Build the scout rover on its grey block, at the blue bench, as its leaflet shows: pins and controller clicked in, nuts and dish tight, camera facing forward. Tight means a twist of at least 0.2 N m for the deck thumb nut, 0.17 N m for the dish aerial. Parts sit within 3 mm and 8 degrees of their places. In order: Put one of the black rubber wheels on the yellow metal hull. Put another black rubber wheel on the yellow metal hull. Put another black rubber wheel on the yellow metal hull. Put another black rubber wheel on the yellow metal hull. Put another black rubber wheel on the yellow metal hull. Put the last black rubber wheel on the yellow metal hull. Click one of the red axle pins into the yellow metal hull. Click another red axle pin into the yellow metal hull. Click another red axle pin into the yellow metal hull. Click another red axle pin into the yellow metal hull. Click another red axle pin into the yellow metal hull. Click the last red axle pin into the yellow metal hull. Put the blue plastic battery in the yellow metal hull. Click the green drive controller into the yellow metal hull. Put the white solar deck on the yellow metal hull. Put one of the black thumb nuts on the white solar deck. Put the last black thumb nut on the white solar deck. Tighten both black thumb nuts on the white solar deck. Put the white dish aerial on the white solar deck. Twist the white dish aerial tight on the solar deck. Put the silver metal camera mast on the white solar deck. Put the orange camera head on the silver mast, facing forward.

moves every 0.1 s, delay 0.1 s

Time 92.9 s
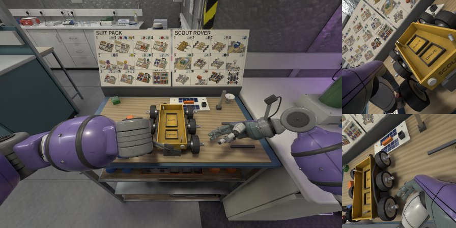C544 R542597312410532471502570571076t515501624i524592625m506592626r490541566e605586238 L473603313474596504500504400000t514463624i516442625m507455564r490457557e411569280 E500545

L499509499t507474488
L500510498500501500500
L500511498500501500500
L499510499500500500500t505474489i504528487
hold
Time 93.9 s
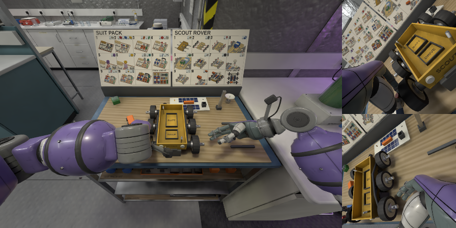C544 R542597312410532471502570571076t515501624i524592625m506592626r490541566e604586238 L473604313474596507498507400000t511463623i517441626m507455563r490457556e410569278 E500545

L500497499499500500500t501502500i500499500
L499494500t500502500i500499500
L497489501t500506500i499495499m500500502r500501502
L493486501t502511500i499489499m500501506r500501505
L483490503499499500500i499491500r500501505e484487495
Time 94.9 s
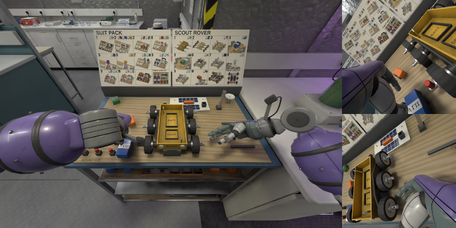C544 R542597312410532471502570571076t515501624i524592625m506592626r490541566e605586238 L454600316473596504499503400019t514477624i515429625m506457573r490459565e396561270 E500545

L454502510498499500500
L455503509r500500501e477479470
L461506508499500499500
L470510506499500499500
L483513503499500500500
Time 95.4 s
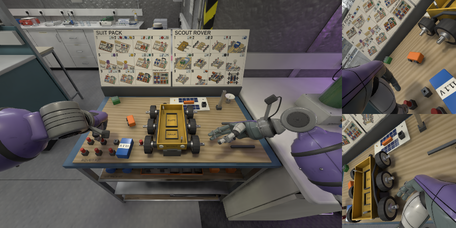C544 R542597312410532471502570571076t515501624i524592625m506592626r490541566e605586238 L433602321474597501499500400019t515477624i515429625m506456574r490460566e383551254 E500545

L493514501
L499510500
L500504500
hold
hold
L500505500t500495500i500504500
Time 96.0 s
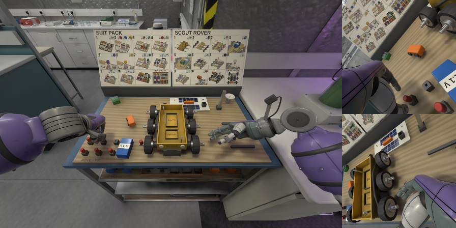C544 R542597312410532471502570571076t515501624i524592625m506592626r490541566e605586238 L429607322474597500499500400019t515477624i515429625m506456574r490460566e381551251 E500545

L500511500501500500500
L501513500i500504500
L500511500t500496500i500504500
L500507501t500496500i500504500
L500503500t500496500i500504500
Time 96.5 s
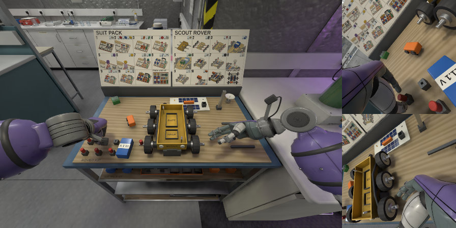C544 R542597312410532471502570571076t515501624i524592625m506592626r490541566e605586238 L429612322474596501499500400011t515471624i515434625m506456574r490460566e382553251 E500545

Lt500496500i500504500
Lt500496500i500504500
Lt500496500i500505500
Lt500496500i500505500
Lt499500500i500502500
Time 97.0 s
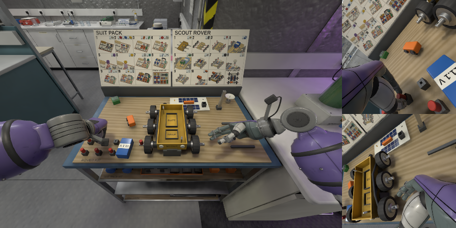C544 R542597312410532471502570571076t515501624i524592625m506592626r490541566e605586238 L429612322474597501499500400003t515466624i516439626m506456574r490460566e382554251 E500545

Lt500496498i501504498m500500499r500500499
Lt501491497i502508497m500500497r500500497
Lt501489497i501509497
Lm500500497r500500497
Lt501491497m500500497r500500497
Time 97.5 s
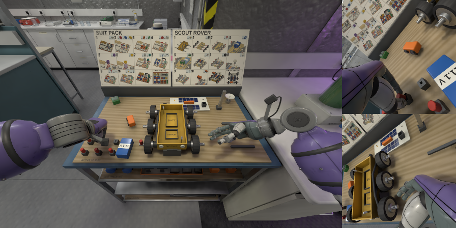C544 R542597312410532471502570571076t515501624i524592625m506592626r490541566e605586238 L429612322474597501499500400001t515464624i516441625m506456572r490460564e382554251 E500545

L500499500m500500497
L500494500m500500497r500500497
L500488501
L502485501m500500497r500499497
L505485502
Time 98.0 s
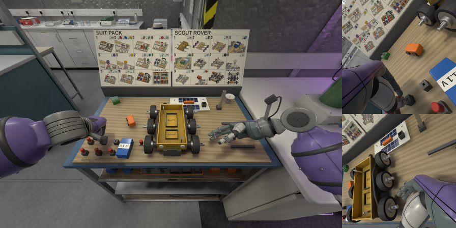C544 R542597312410532471502570571076t515501624i524592625m506592626r490541566e605586238 L429609322474597501499501400000t516459622i517446624m506456568r490459559e382553251 E500545

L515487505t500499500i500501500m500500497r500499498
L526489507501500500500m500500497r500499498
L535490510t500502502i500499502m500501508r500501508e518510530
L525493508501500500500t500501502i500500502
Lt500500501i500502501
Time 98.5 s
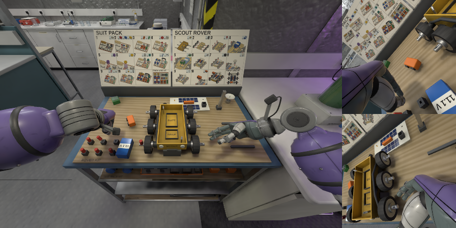C544 R542597312410532471502570571076t515501624i524592625m506592626r490541566e605586238 L440603325474597502499502400000t515460623i516446625m506457569r490459561e386555259 E500545

Lt499497501i500504500m500499503r500500503
Lt500499500r500500501
L500495500t500503500i500499500
L500487500t500514500i499486501
L497479497t500522500i498476501
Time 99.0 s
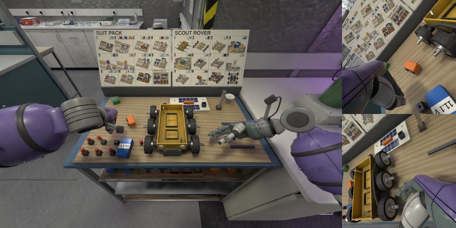C544 R542597312410532471502570571076t515501624i524592625m506592626r490541566e604586238 L441601326474597502499502400000t515462625i517448626m506456574r490460566e388556261 E500545

L494474493t500522499i499475499
L489472489t500514499
L485470486
L484471484t500502500
L486475485
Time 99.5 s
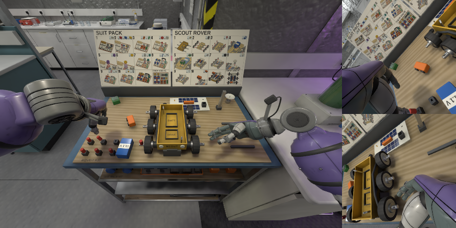C544 R542597312410532471502570571076t515501624i524592625m506592626r490541566e604586238 L437588321474597502499502400031t515485624i515421625m506456574r490460566e384549257 E500545

L488481488
L491486492
L495492495
hold
hold
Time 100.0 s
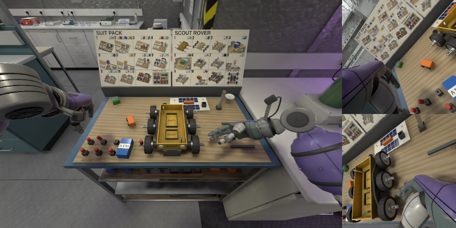C544 R542597312410532471502570571076t515501624i524592625m506592626r490541566e605586238 L431579316474597502499502400033t515486624i515421625m506456574r490460566e380543251 E500545

L498509503500500498500t500498500i500501500
L496519505501500496500t500494500i500505500
L493530506501500494500
L493536508502500493500i500505500
L492537509502500493500t500496500i500505500
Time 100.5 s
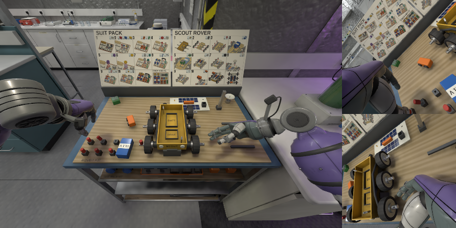C544 R542597312410532471502570571076t515501624i524592625m506592626r490541566e605586238 L429588318480598503499503400025t515481624i515425625m506456574r490460566e379544247 E500545

L493536508502500493500
L494529506502500494500t500496499i500505499
L495522505502500495500t501484496i502516496m500500497r500500498
L497512503t500498500i500503500m499500500r501500500
Lt501490498i501510498m500500498r500500498
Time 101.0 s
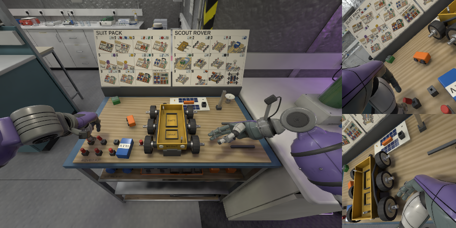C544 R542597312410532471502570571076t515501624i524592625m506592626r490541566e605586238 L427604322491599506500506400009t515470622i516438623m506456573r490460565e377546242 E500545

Lt499508502i498491502m500500502r500500501
Li499493501
L500501500t499503502i499497502
L500506499500499500500t500496501
L500511499i500505500
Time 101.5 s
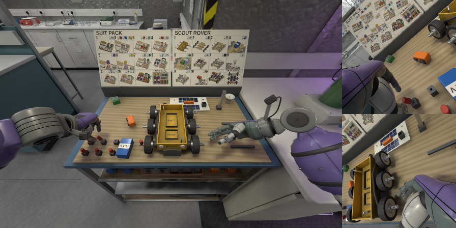C544 R542597312410532471502570571076t515501624i524592625m506592626r490541566e605586238 L427604322491599506500506400015t515474624i515432626m506456574r490460566e377546242 E500545

L500513500t500493500i500506500
L501511500t500494500i500506500e500500502
L501507500t500495500i500506500
Lt500495500i501507500
L500501500500500499500i501507500
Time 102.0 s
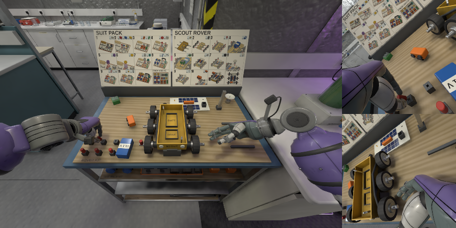C544 R542597312410532471502570571076t515501624i524592625m506592626r490541566e604586238 L427609322491599506501506400003t515466625i516441626m506456574r490460566e378547243 E500545

Lt501496498i501505498m500500499
Lt501492497i501508497m500500497r500500497
Lt501490496i501508496
Lm500500497r500500497
Lm500500497r500500497
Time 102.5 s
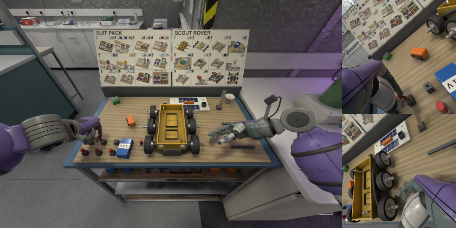C544 R542597312410532471502570571076t515501624i524592625m506592626r490541566e605586238 L427609322492599506501506400000t515465624i516443626m506456572r490460563e378547242 E500545

Lm500500497
Lm500500497r500500497
hold
Lt501492498m500500497r500499497
L500499500
L500494500
L500488500m500500497r500499498
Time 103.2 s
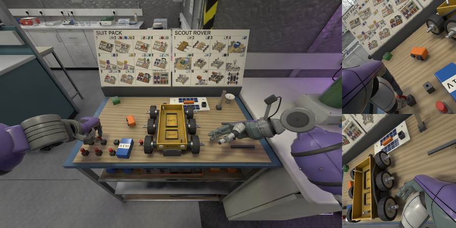C544 R542597312410532471502570571076t515501624i524592625m506592626r490541566e605586238 L427609322491599506501506400001t515465624i516443625m507456566r490459558e378547242 E500545

L503486501500500501500
L508487502
L519489506500500502500
L528491509500500504500
L538491511500500505500
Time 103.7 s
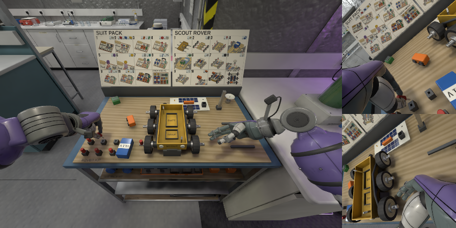C544 R542597312410532471502570571076t515501624i524592625m506592626r490541566e605586238 L431603323490599506501506400001t515465624i516443625m507456564r490458556e379548246 E500545

L544490513500500506500
L548489514499500506500t501491497i501509497m500499499r500499499
L549489515499500506500e541514552
L549489515500500507500e544508549
L547489514500500507500t501490497e546505543
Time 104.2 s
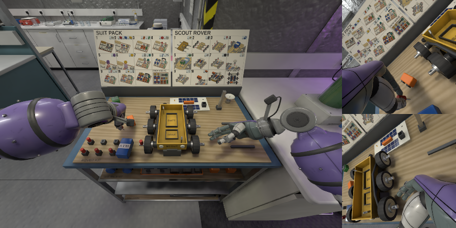C544 R542597312410532471502570571076t515501624i524592625m506592626r490541566e605586238 L454597329480598505500505400001t515465624i516443625m507455563r490457555e395558270 E500545

L543492512500500505500e544504536
L535498510500500504500e536503525
L521506507500501503500
L510511503
L503510500500500500500
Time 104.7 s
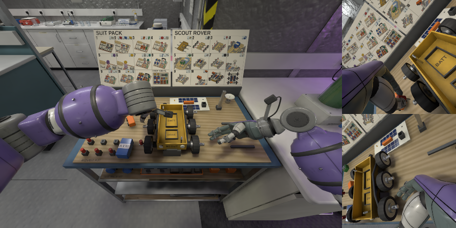C544 R542597312410532471502570571076t515501624i524592625m506592626r490541566e604586238 L473595335471596505500505400001t515464624i516443625m507455563r490457555e415561286 E500545

hold
hold
L500501500
L500502500
L500503500500501501500
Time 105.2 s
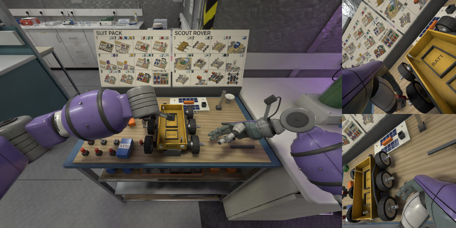C544 R542598312410532471502570571076t515501624i524592625m506592626r490541566e604586238 L474598336471596505500505400001t515464624i516443625m507455563r490457555e416562286 E500545

L500504500
L500505500
L500505500
L500506500499500500500
L500508500
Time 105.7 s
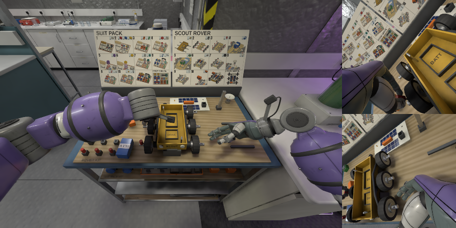C544 R542598312410532471502570571076t515501624i524592625m506592626r490541566e604587238 L474600336470595506499506400000t514464624i516443625m507455563r490457555e416563286 E500545

L500499500500500500500t504491498i502510497
Lt501495499
hold
hold
Lt501494498i501506498
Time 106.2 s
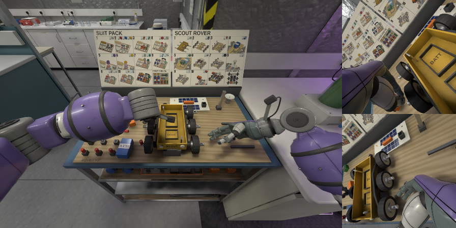C544 R542598312410532471502570571076t515501624i524592625m506592626r490541566e604586238 L474599336470595505499505400000t515459623i517448624m507455563r490457555e416563286 E500545

hold
L500497500t500496499i500505499m500500499
L500490500t500500501i499500501m500502512r500503511
L500483500t500499501i500501501
L500478500t500498501i500502500
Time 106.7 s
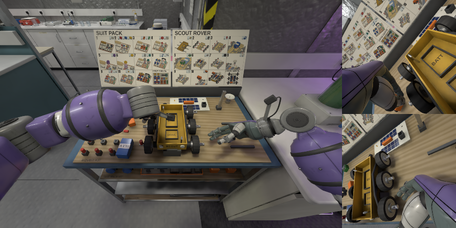C544 R542598312410532471502570571076t515501624i524592625m506592626r490541566e604586238 L474597336470595506499505400000t515460624i516447625m507457568r490459561e416562286 E500545

L500476500t500498499i500503499m499499502
L500479500499500500500t501492497i501509497m500499498r500500498
L500486500t501495498i501506498m500500497r500500497
Lm500500497r500500497
Lm500500497r500500497
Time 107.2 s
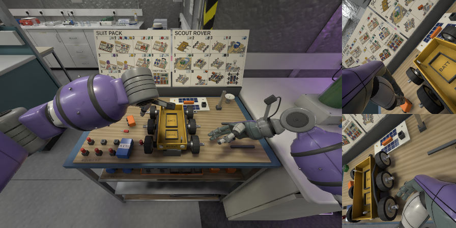C544 R542598312410532471502570571076t515501624i524592625m506592626r490541566e604586238 L474587336470595505499505400000t515459624i517448625m506456572r490460564e416558288 E500545

L500500500m500500497r500499498
Li501504499r500499498
Lt501497499i501502499
Lt500506501i500490502m500501507
Lt500523503i501470503m499493532r500500501
Lt499537502i504456501m498468551r500501503
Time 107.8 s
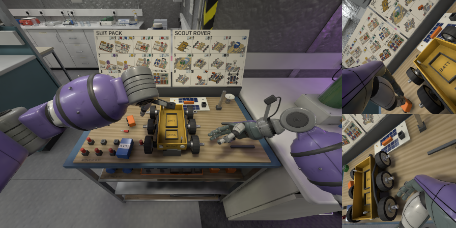C544 R542598312410532471502570571076t515501624i524592625m506592626r490541566e604586238 L474587336470595505499505400000t515462625i517443627m506457573r490459561e416558288 E500545

Lt501542499i506459498m501443547r500501505
Lt501534496i504479497m503451525
Lt501520496i503488496m500471505
Lt500508498m500485499
hold
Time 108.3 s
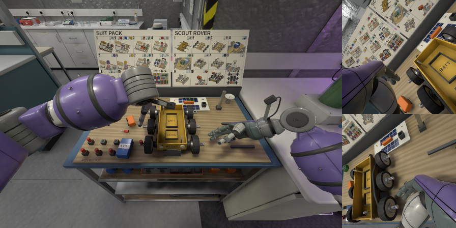C544 R542598312410532471502570571076t515501624i524592625m506592626r490541566e604586238 L474587336470595505499505400096t515511623i523400626m507402626r490460566e416558288 E500545

hold
L495503503500497498500t500496501i501501500m500507500
L490506506500494496500t500491501i501507500m500512500
L485509509501492494500i501508499m500511500
L480512512501490493500t500494500e487503490
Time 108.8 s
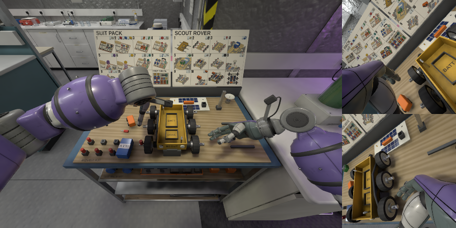C544 R542598312410532471502570571076t515501624i524592625m506592626r490541566e604586238 L471589337474596503504505400087t516506624i524404627m506404625r490460566e415559287 E500545

L476514515501487491500t499495500i500500499m500502500
L474516516500486490500t500495501i499500500m500503500
L474517516500485489500t500497500m500501500
L474518516501485489500t500499500
L477520514501487491500m500499500
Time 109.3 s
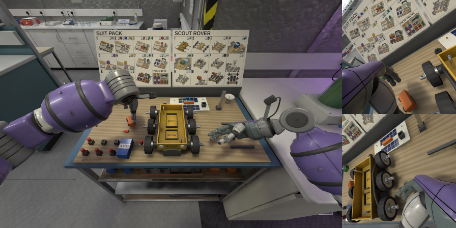C544 R542598312410532471502570571076t515501624i524592625m506592626r490541566e604587238 L459597345491600499529502404076t515499625i523407625m506408625r490460566e409562281 E500545

L481521511501490493500i501500500
L488520507501494495500
L495518503501497498500
L499511501
hold
